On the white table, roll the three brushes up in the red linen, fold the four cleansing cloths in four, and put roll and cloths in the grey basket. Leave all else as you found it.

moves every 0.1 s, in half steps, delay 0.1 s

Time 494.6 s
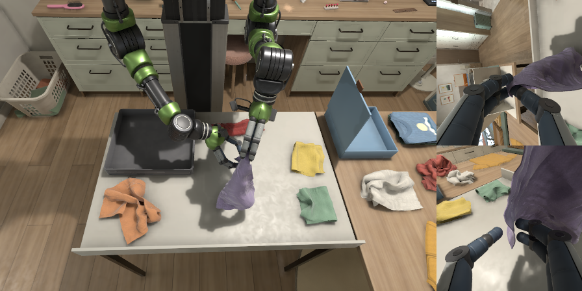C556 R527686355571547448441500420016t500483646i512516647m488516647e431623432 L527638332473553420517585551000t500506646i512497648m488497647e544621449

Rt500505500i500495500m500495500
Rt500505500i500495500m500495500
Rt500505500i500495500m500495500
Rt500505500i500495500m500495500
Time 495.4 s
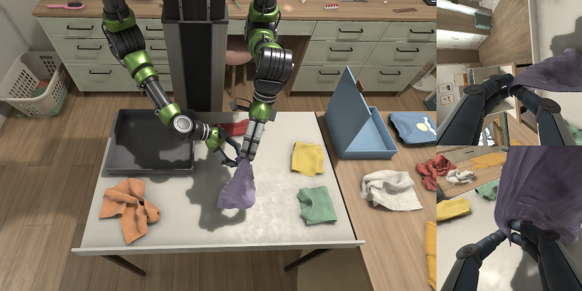C556 R527687354571547448441500420000t500493646i512507647m488507647e431623432 L527638332473553420517585551000t500506646i512497648m488497647e544621449

Rt500504499i500494499m500493499
Rt500509496i500492496m500493497
Rt500516492i500486493m500488494
Rt500520490i500483492m500485493
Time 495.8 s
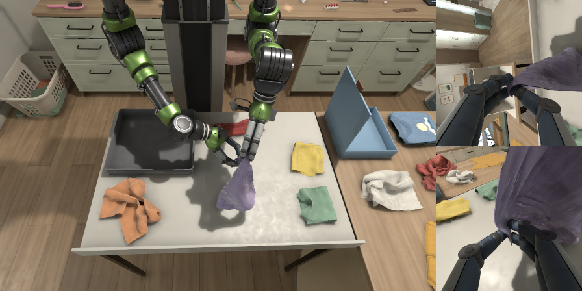C556 R527687354571547448441500420000t500493647i512505648m488505648e431623432 L527638332473553420517585551000t500506646i512497648m488497647e544621449

hold
hold
Ri500485493m500486493
hold
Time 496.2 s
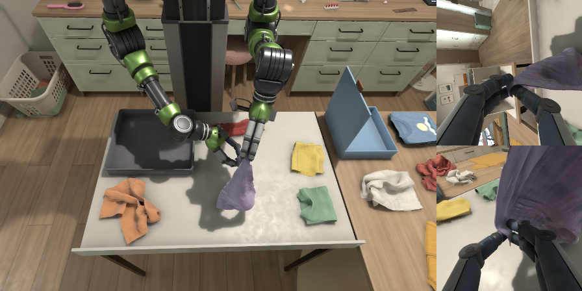C556 R527687354571547447441500420000t500495647i512504648m488504648e431623432 L527638332473553420517585551000t500506646i512497648m488497647e544621449

hold
hold
hold
hold
